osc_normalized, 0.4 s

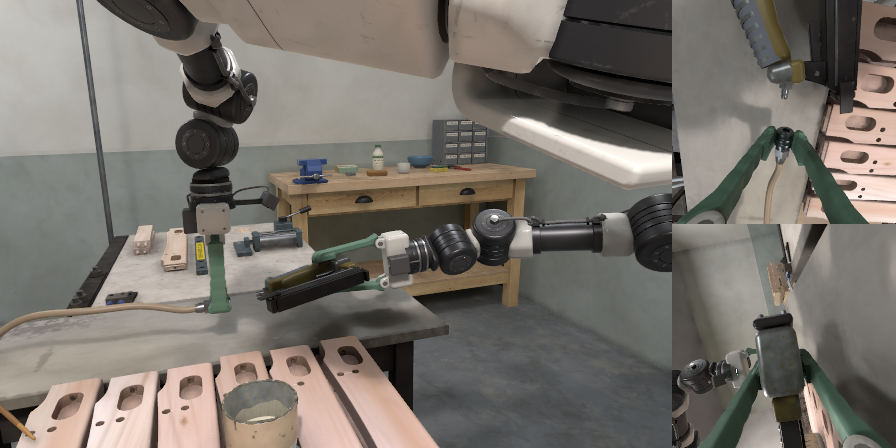R 661 240 80, 28 95 -10, -7 -9 -99, 40. L 641 433 71, -2 2 -100, -98 19 3, 23. Camera -82 570 350, 88 -42 -22, -44 -90 -3

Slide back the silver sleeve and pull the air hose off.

[0.000, 0.000, 0.000, 0.000, 0.000, 0.000, 0.50, 0.430, 0.461, -0.059, 0.148, -0.302, -0.028, 1.00]
